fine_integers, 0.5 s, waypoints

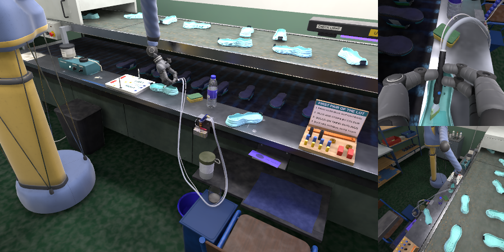R 256 -922 833, -25 -58 -77, -91 42 -2, 6, tips 0 -16 158, 15 12 160, -15 11 159. Base. Camera -1387 -1117 1562, 83 4 -55, 6 -100 1
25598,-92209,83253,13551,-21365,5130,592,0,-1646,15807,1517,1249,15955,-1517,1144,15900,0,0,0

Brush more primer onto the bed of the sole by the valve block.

27580,-87745,83033,13555,-21291,5162,0,0,39,14694,1517,-398,14850,-1517,-149,15296,-2,2,1
